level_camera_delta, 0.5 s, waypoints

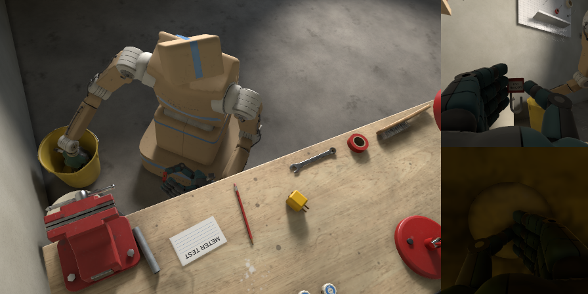R -578 1677 781, 0 100 -1, 25 1 97, 0, tips 0 -13 179, 43 7 183, 14 7 183, -14 7 183, -43 7 183. L -59 1218 536, -93 -38 -2, -3 0 100, 32, tips 0 34 180, 43 -25 183, 14 -25 183, -14 -25 183, -43 -25 183. Camera 1707, 11 86 50, 99 -13 0

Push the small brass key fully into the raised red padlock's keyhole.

R504466500500489501500t500524487i500490495m500490495r500490495l500490495 L501500500500500501486t500476493i500511497m500513495r500514495l500511497
